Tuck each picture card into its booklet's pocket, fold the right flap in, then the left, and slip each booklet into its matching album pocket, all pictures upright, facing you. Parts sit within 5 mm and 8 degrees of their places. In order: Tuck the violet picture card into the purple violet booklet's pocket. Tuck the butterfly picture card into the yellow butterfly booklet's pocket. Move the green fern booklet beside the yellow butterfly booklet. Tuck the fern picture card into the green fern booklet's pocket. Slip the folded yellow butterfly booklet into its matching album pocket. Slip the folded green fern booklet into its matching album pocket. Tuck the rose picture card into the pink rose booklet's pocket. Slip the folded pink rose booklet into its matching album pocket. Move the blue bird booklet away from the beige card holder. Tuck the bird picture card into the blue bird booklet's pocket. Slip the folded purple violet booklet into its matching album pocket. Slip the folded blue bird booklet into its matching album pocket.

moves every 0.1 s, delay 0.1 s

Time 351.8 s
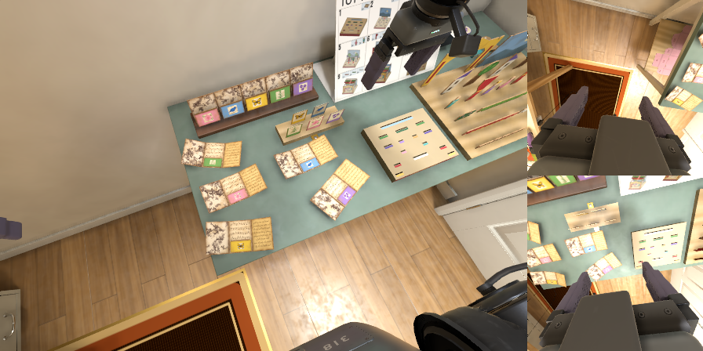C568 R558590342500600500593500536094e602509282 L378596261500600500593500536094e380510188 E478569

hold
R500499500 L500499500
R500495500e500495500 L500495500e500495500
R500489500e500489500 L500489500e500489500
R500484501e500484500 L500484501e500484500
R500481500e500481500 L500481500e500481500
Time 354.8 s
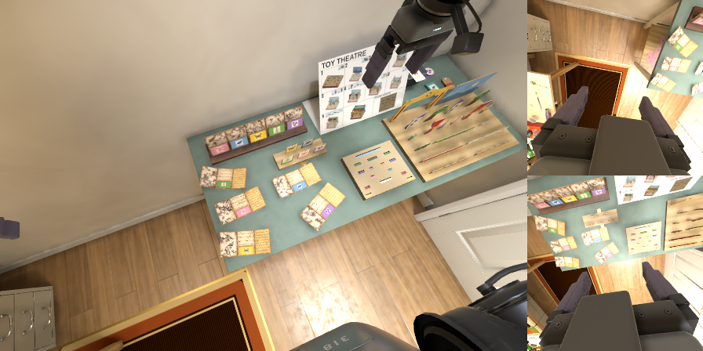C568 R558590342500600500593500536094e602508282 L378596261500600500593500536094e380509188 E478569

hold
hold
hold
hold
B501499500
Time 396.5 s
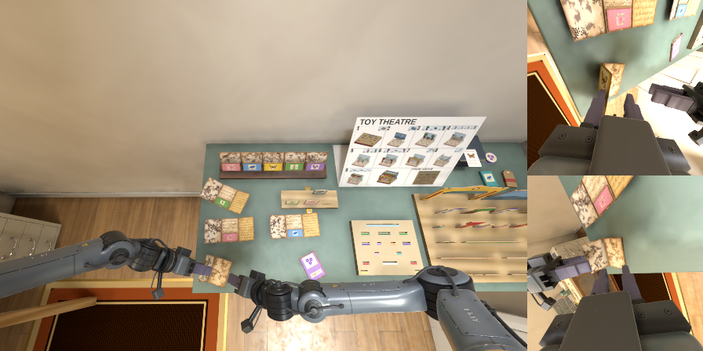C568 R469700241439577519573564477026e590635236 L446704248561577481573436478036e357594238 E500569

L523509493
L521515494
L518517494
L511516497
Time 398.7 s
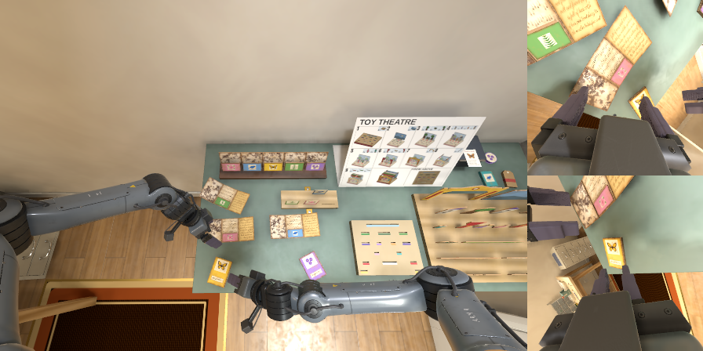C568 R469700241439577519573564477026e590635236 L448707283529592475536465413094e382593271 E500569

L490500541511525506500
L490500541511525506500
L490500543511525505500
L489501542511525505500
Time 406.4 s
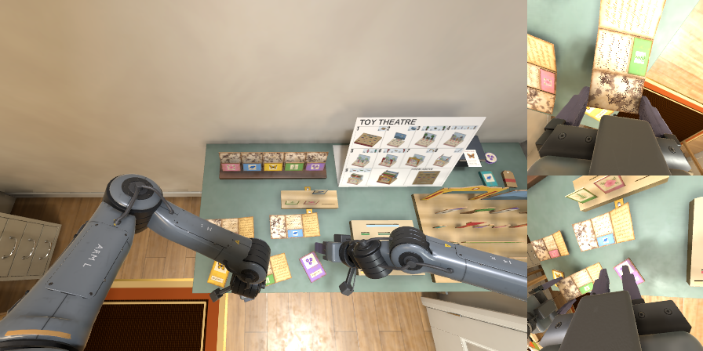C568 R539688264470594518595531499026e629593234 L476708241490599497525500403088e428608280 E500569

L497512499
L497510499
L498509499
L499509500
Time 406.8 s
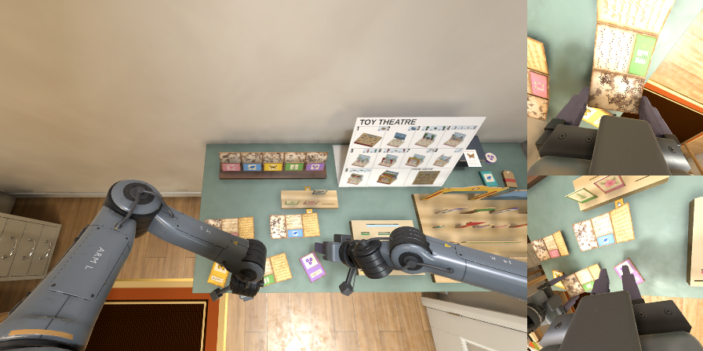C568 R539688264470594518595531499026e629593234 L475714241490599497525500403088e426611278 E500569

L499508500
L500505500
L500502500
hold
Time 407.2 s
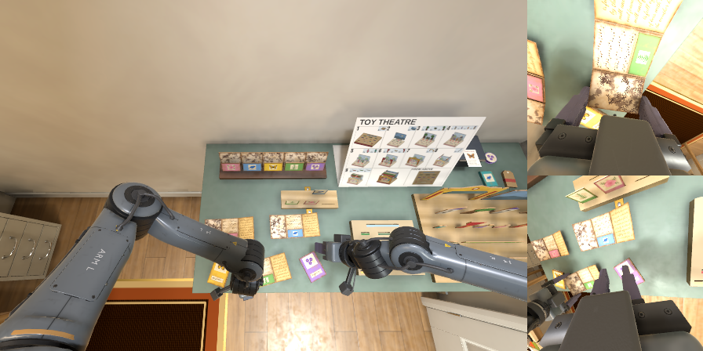C568 R539688264470594518595531499026e629593234 L475716241490599497525500403088e426612278 E500569

hold
L500500500500499500510
hold
hold
hold
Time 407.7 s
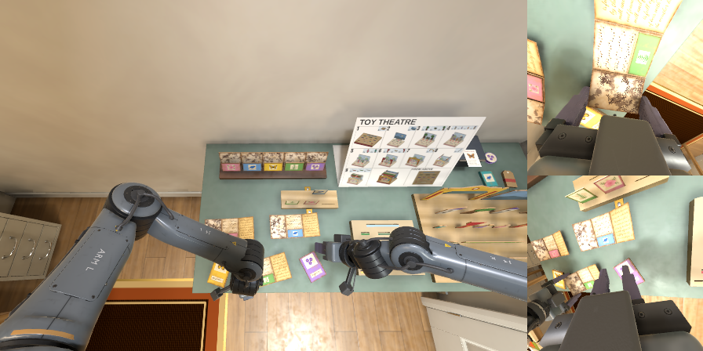C568 R539688264470594518595531499026e629593234 L475716241490599497526500403088e426612277 E500569

hold
hold
R497501505504501499534 L500496500
R492503514510502497500 L500487500e503493505
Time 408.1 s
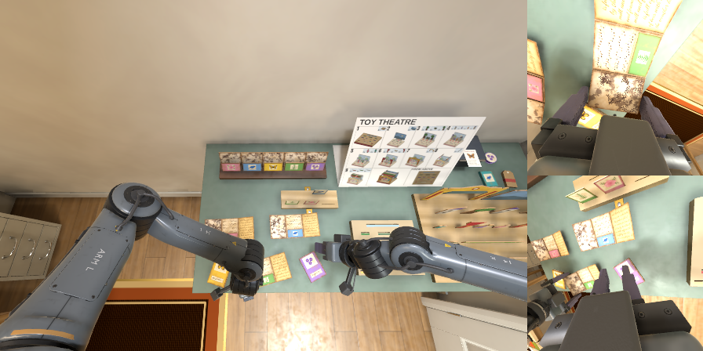C568 R539688264470594518595531499026e629593234 L475716241490599497526500403094e426612277 E500569

R488504520515502495500 L498481502500498499500
R487504523517502495500 L495480505501493498500
R487504522517502495500e489519503 L490482508501487496500
R488504521516503495500 L486485512500480493500
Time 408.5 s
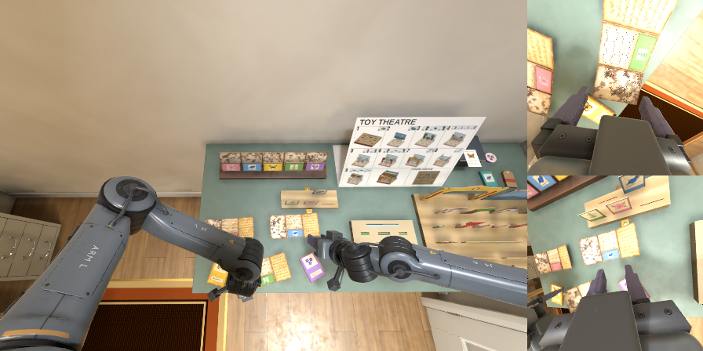C568 R534690273477589539597524502050e624602235 L474708242493600497533500406094e420607280 E500569

R489504521516503495500 L482486516500476492500
R489504520515502495500 L481486516501475492500
R491504520515502494500e469532512 L483486516501475491500e446483485
R490504522517503494500e462537510 L482486517501474491500e445482480
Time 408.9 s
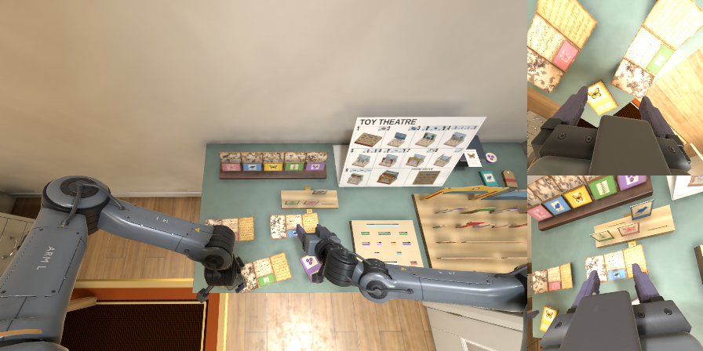C568 R529691281484581557599517503060e618610238 L467703248504600497560496420094e402603278 E500569

R488505522518503494500e457538509 L480486517500472490500e445483473
R488505523518503494500e457536503 L480485518500471490500
R488504523518503494500e459534495 L480484519501471490500
R489503521517503494500e463530489 L480484518501472490500
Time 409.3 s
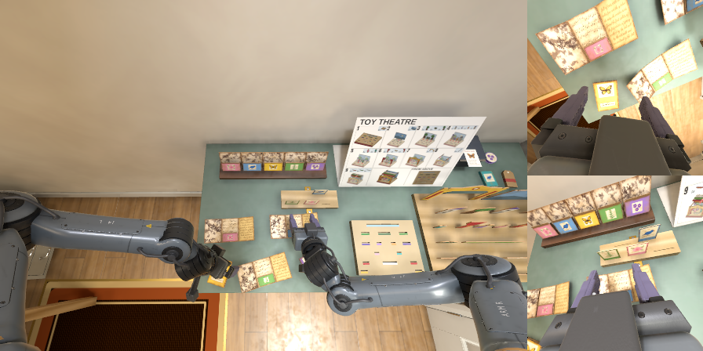C568 R524694292494563577600506502060e597628241 L458695257520598504589484457094e373593263 E500569

R490503518515502495500e469524486 L480485517501472490500
R494502512510502497500e481515488 L483487516501475491500
R498500505504501499500e493507491 L487490512501481493500
L493495507501489496500
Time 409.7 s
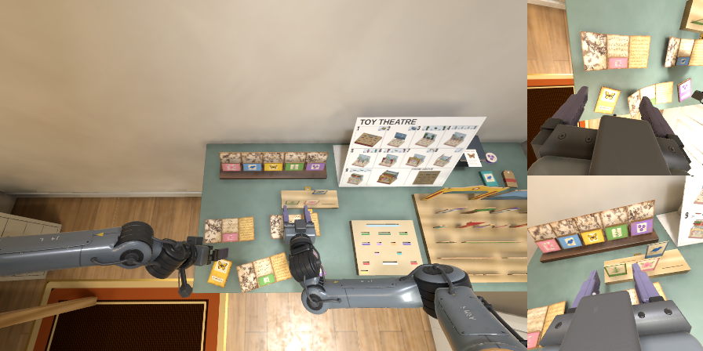C568 R520695298500549587600501500060e589635237 L451690263529595514596472490094e362588251 E500569

L498498503
hold
hold
R500505508e499502497
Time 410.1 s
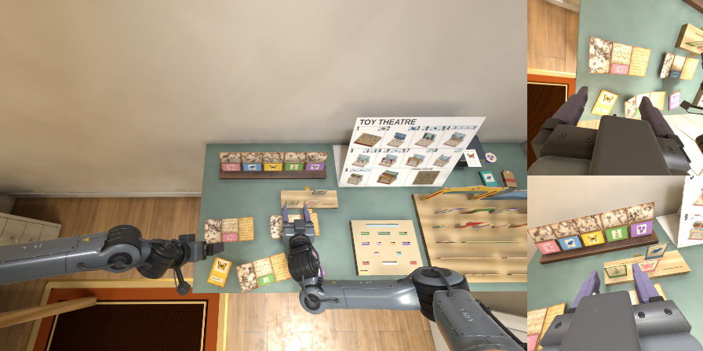C568 R520695298500549587600500500060e589636236 L449688265531594517595469499094e359587247 E500569

R499509516e498503495
R499509517e498502498
R500508514
R500507512
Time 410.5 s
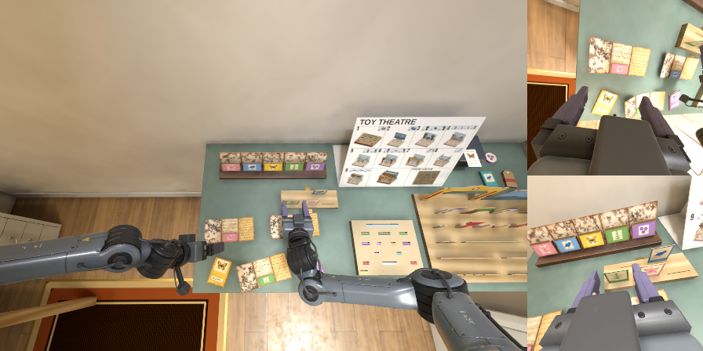C568 R520698304500548587600500500060e588636235 L449688265531594517595469499094e359587247 E500569

R500506511
R500504507
hold
hold
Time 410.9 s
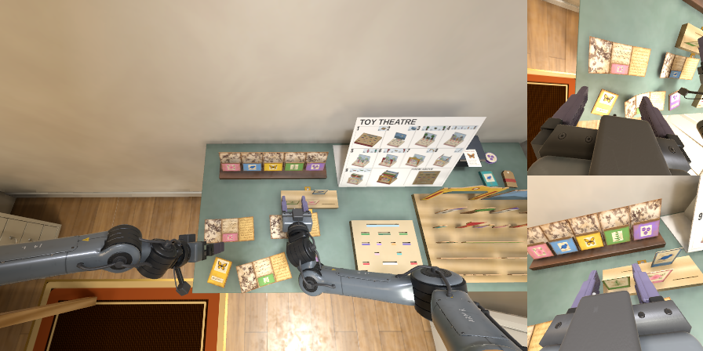C568 R520700308500548588600500500060e587636236 L449688265531594517595469499094e359587247 E500569

R500500499500500500488
R500500500
hold
hold
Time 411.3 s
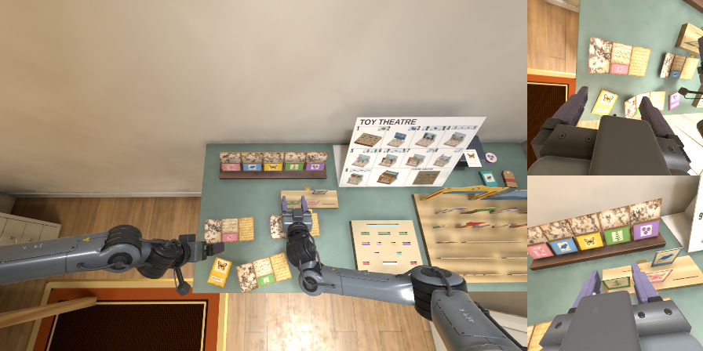C568 R520700308500548587600500500049e587636236 L449688265531594517595469499094e359587247 E500569

R500498500500500500497
R500489499
R499481498499499500500
R495484493494496503500
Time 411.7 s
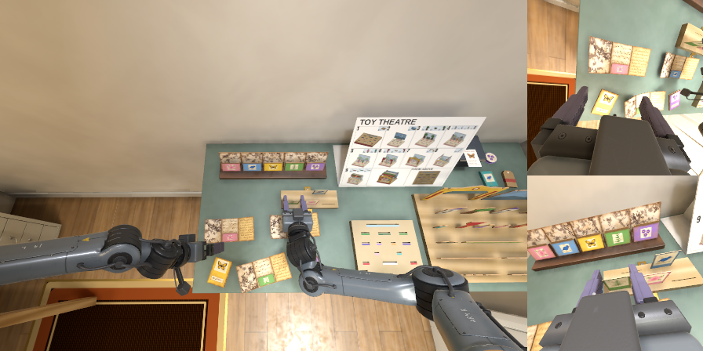C568 R520697308500549587600500500049e588636236 L449688265531594517595469499094e359587247 E500569

R492490488489493506500e525484504
R491495485487492507500e529481503
R489497483486491507500e529481500
R488498482486491507500e527481498
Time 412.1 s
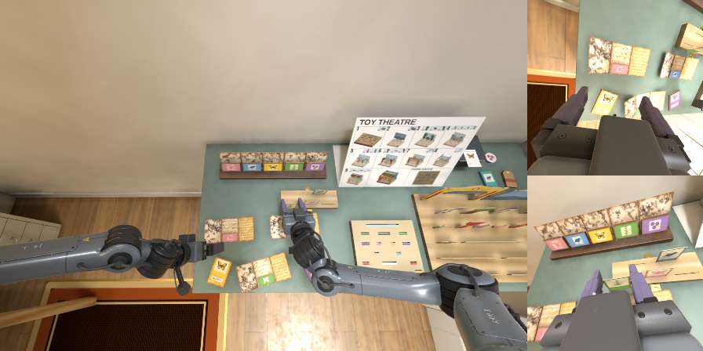C568 R516693302487561578599509509049e598630237 L449688265531594517595469499094e359587247 E500569

R488498482486490507500e525482497
R487499480485490506500e520484498
R487500477484490505500
R485500475484491503500 L500500500
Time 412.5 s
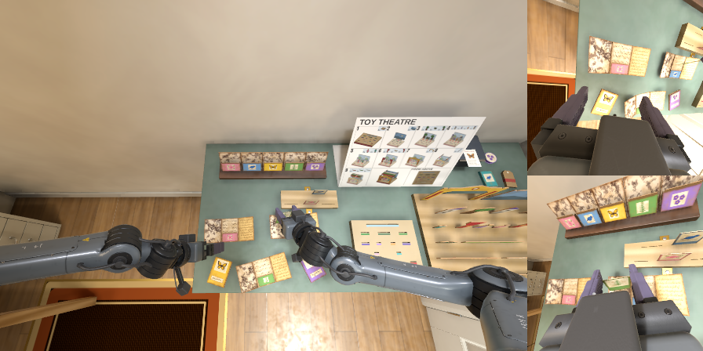C568 R511692294471574560596522520049e608623236 L449688265531594517595469499094e359587247 E500569

R484500473483491500500
R482501472483491497500
R482502472484491495500e479511515
R482506471484492494500e469515518
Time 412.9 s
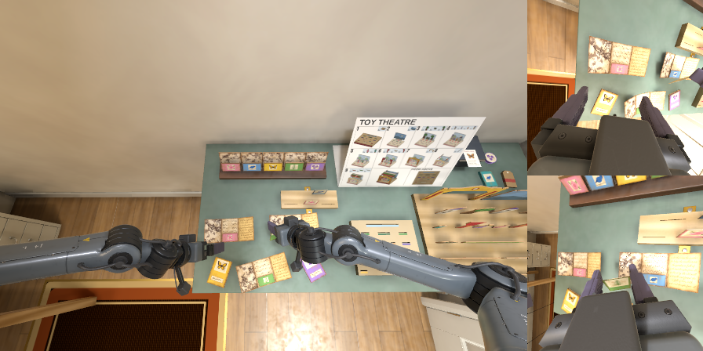C568 R504692283465586537593526526049e607623238 L449688265531594517595469499094e359587247 E500569

R482510471484494491500e459519519
R482515471485497488500e448521519
R482518473487499486500e442520519
R484521475488500485500e440511525
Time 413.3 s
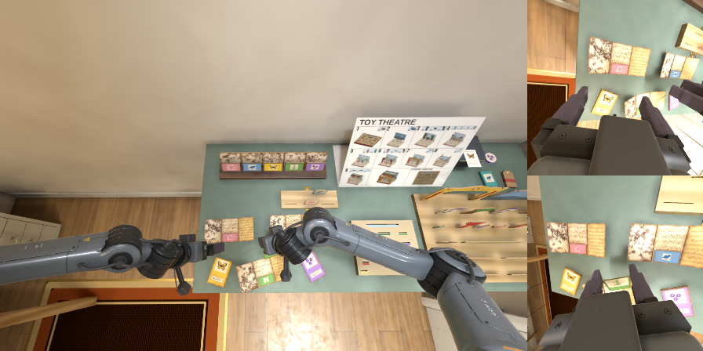C568 R495698269479597513594517528049e585632247 L449688265531594517595469499094e359587247 E500569

R484522477489501485500e441501530
R487519481491501486500e448489535
R491515485493501489500e458483533
R496509493497500493500e475486522
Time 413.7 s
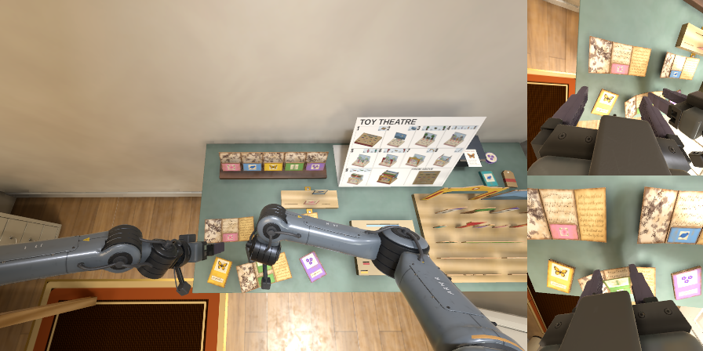C568 R490706261496600501597504526049e567631258 L449688265531594517595469499094e359587247 E500569

R499504497499500497500e489492511
hold
hold
hold
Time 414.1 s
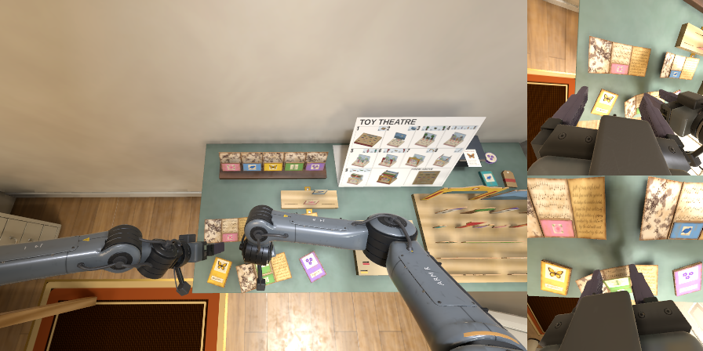C568 R489707260501600499597500525049e561626264 L449688265531594517595469499094e359587247 E500569

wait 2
R497507501499498500500e497496504
R496513501499496500500e495493508
R496512502e496496505
R499510500e499500500
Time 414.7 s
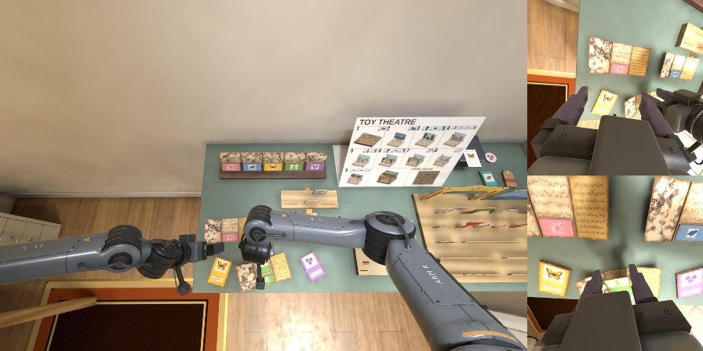C568 R488711260501600498596500529049e559625266 L449688265531594517595469499094e359587247 E500569

R500508499
R501507499
R500509500
R500511502
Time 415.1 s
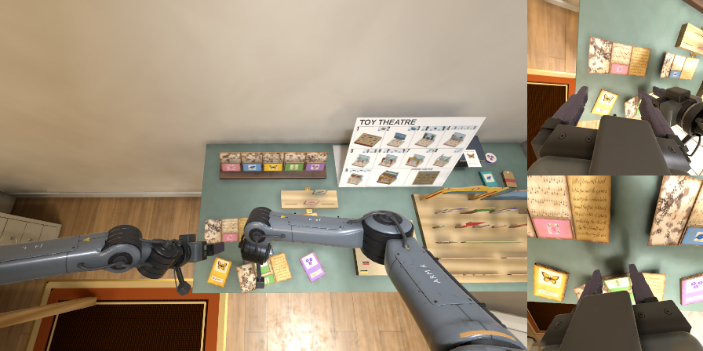C568 R488714260501600498596500529050e559625265 L449688265531594517595469499094e359587247 E500569

R499512503
R499511503501499500510
R499507502501500501506
R500502501
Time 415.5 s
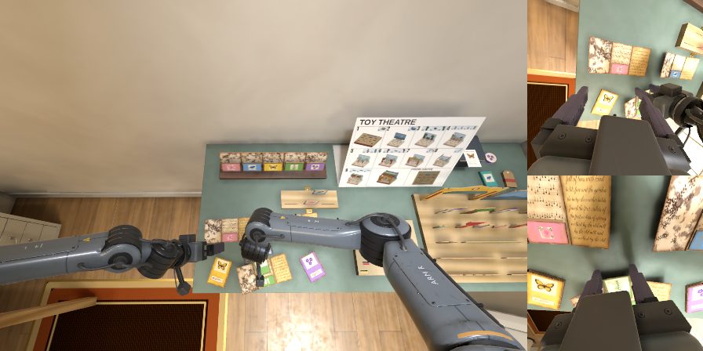C568 R488719261501600498596500529050e558626264 L449688265531594517595469499094e359587247 E500569

R500500500500500500500
R500499501501500500500
R499498503508500502500
R498498506514500504500
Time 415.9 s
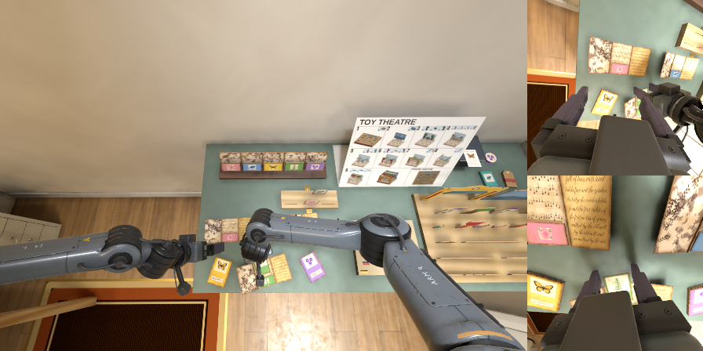C568 R488719261500600499596500529056e559627264 L449688265531594517595469499094e359587247 E500569

R497498507517500506500
R497498508516500505460
R500500504510500503500
R500503501
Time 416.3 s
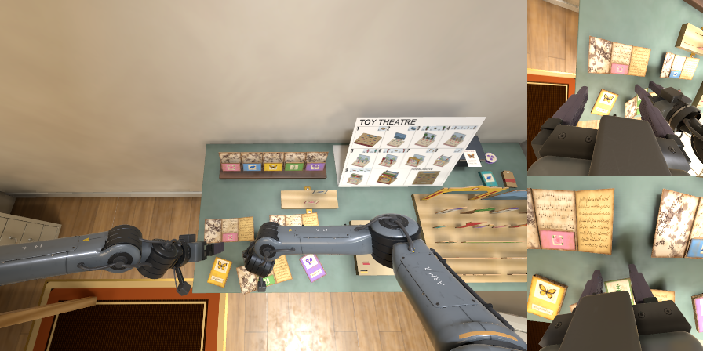C568 R487718264494598521596500529042e564626264 L449688265531594517595469499094e359587247 E500569

hold
hold
R501500499500501500500
R502500498500502500500
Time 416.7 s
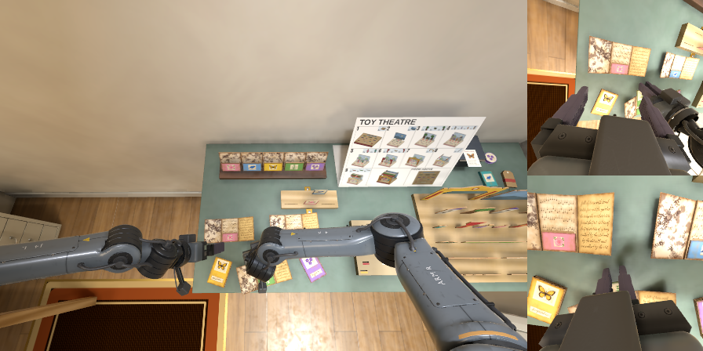C568 R487719265493597524596500529016e565626264 L449688265531594517595469499094e359587247 E500569

R503499495
R503499493
R502500492
R502500493e501500500
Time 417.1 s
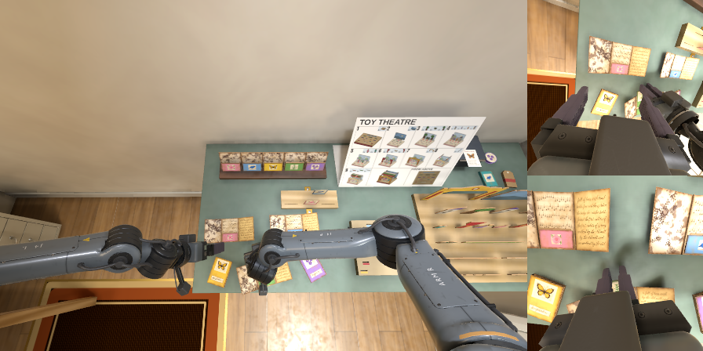C568 R488719263493597525596500527016e566627263 L449688265531594517595469499094e359587247 E500569

R502500493e501500501
R502500494e501500500
hold
hold
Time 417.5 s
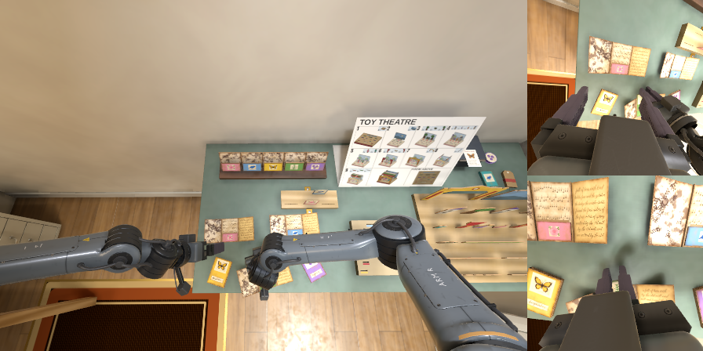C568 R489719260493597525596500527016e567627263 L449688265531594517595469499094e359587247 E500569

hold
hold
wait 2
R500496500499501500500
R500494500496501499540
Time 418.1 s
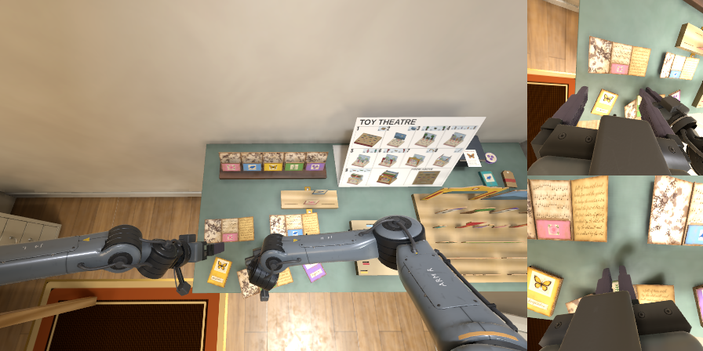C568 R489718259493597524596500527016e567627262 L449688265531594517595469499094e359587247 E500569

R500497498492500498540
R500501496489499497540
R500502494488500496540
R500502495489500496540
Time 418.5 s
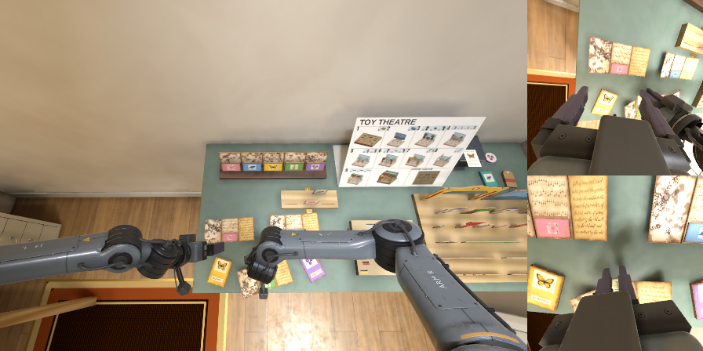C568 R489717259495599514596501527016e565628261 L449688265531594517595469499094e359587247 E500569

R500501497493500498540
R501500499498500499540
R501502499500500500540
R500504500500500500540
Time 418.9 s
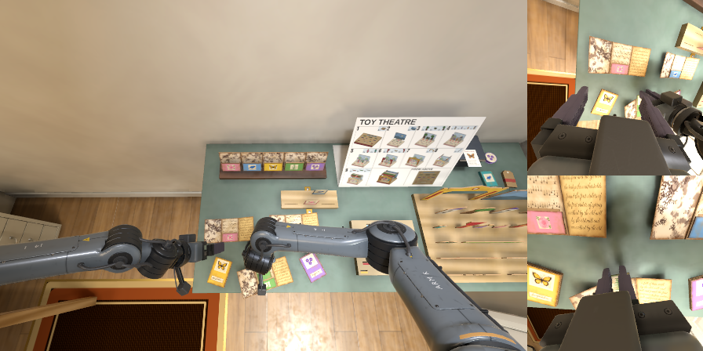C568 R489718257499600503596500527016e562629260 L449688265531594517595469499094e359587247 E500569

R500504500500500500532
R499503500
hold
R500501500
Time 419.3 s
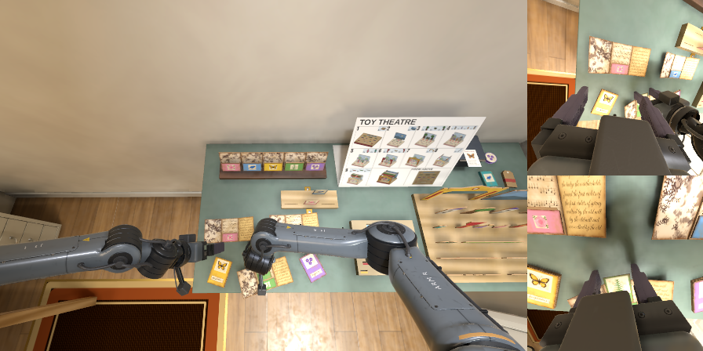C568 R489719257499600503596500527057e562630260 L449688265531594517595469499094e359587247 E500569

R500500500500500500497
hold
hold
R500500500500500500496
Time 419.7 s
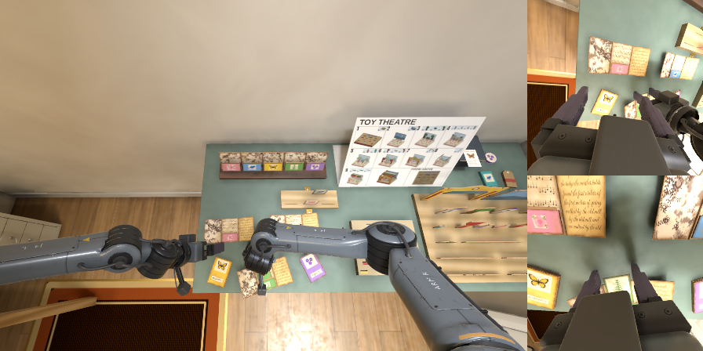C568 R489720257499600503596500527055e562630260 L449688265531594517595469499094e359587247 E500569

hold
R500500500500500500497
hold
R500500500500500500497
